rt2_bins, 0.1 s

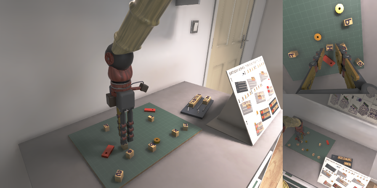R 673 6 70, 0 0 -100, -94 35 -1, 34. Base. Camera 307 345 445, 59 -70 -40, -77 -64 -1

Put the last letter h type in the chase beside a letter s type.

0 128 128 128 128 128 128 190 128 128 128
